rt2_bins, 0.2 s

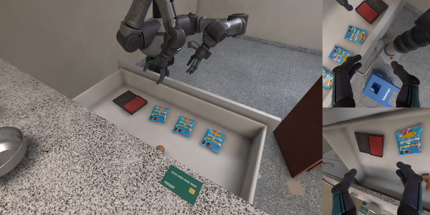R 205 -185 178, -25 -42 -87, 88 28 -39, 68, tips 0 -40 96, 8 39 97, -8 39 97. L 258 -28 190, -29 -38 -88, -79 62 0, 50, tips 0 31 96, 8 -30 97, -8 -30 97. Camera 677 -477 545, -57 42 -71, 58 82 1

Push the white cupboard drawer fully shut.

0 139 167 128 108 113 146 49 128 128 128 128 128 128 128 128 128 141 168 132 128 128 128 92 128 131 128 128 125 128 128 125 128
